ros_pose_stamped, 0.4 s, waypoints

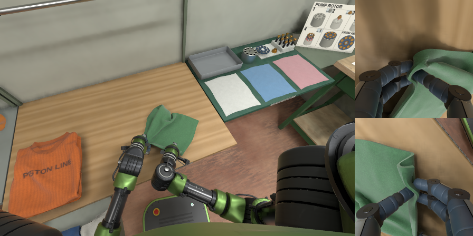R 371 -35 836, 40 -10 -91, -80 45 -40, 0, tips 0 -7 142, 12 8 144, -12 8 145. L 436 88 836, 38 -15 -91, 91 -8 39, 0, tips 0 7 142, 12 -8 145, -12 -7 145. Base. Head -10 58. Camera 99 -12 1599, 52 -9 -85, -18 -98 0
right_pose: {position: {x: 0.3712, y: -0.0353, z: 0.8357}, orientation: {x: -0.501, y: 0.839, z: -0.148, w: 0.152}}
right_gripper: {position: 0.0000}
right_thumb: {thumb_x: 0.0000, thumb_y: -0.0075, thumb_z: 0.1424}
right_index: {index_x: 0.0115, index_y: 0.0082, index_z: 0.1442}
right_middle: {middle_x: -0.0115, middle_y: 0.0079, middle_z: 0.1446}
left_pose: {position: {x: 0.4355, y: 0.0882, z: 0.8359}, orientation: {x: 0.730, y: 0.650, z: 0.093, w: 0.188}}
left_gripper: {position: 0.0000}
left_thumb: {thumb_x: 0.0000, thumb_y: 0.0070, thumb_z: 0.1422}
left_index: {index_x: 0.0115, index_y: -0.0078, index_z: 0.1449}
left_middle: {middle_x: -0.0115, middle_y: -0.0071, middle_z: 0.1447}
base: {forward: 0.0000, left: 0.0000, turn_left: 0.000}
head: {pan: -0.176, tilt: 1.012}

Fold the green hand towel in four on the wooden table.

right_pose: {position: {x: 0.3621, y: -0.0047, z: 0.8304}, orientation: {x: -0.514, y: 0.834, z: -0.133, w: 0.150}}
right_gripper: {position: 0.0003}
right_thumb: {thumb_x: 0.0000, thumb_y: 0.0038, thumb_z: 0.1368}
right_index: {index_x: 0.0115, index_y: -0.0006, index_z: 0.1404}
right_middle: {middle_x: -0.0115, middle_y: -0.0023, middle_z: 0.1403}
left_pose: {position: {x: 0.4266, y: 0.1188, z: 0.8302}, orientation: {x: 0.709, y: 0.676, z: 0.091, w: 0.177}}
left_thumb: {thumb_x: 0.0000, thumb_y: -0.0050, thumb_z: 0.1361}
left_index: {index_x: 0.0115, index_y: 0.0022, index_z: 0.1408}
left_middle: {middle_x: -0.0115, middle_y: 0.0021, middle_z: 0.1407}
head: {pan: -0.174, tilt: 1.013}
